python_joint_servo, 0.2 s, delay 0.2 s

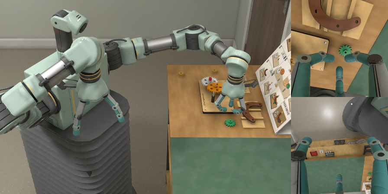R joints 141 40 -92 104 -96 139 109, 333 -189 311, 0 0 -100, 0 100 0, 142, tips 0 -82 147, 71 41 147, -71 41 147. L joints 101 51 -92 82 -126 121 -20, 541 368 56, -1 0 -100, 99 -17 -1, 28, tips 0 22 133, 19 -11 132, -19 -11 132. Torso joints 245. Base. Camera 1037 -872 1163, -47 63 -63, 81 59 -1
right.servo_j([2.465, 0.696, -1.608, 1.822, -1.670, 2.418, 1.900])
right.gripper.move(0.142)
right.move_thumb(0.000, -0.082, 0.147)
right.move_index(0.071, 0.041, 0.147)
right.move_middle(-0.071, 0.041, 0.147)
left.servo_j([1.759, 0.898, -1.599, 1.436, -2.196, 2.115, -0.352])
left.gripper.move(0.028)
left.move_thumb(0.000, 0.022, 0.133)
left.move_index(0.019, -0.011, 0.132)
left.move_middle(-0.019, -0.011, 0.132)
torso.move(0.245)
base.move(0.000, 0.000, 0.000)

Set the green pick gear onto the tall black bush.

right.servo_j([2.466, 0.697, -1.606, 1.824, -1.669, 2.418, 1.902])
left.servo_j([1.685, 0.857, -1.579, 1.409, -2.197, 2.040, -0.317])
left.move_thumb(0.000, 0.021, 0.133)
left.move_index(0.018, -0.011, 0.132)
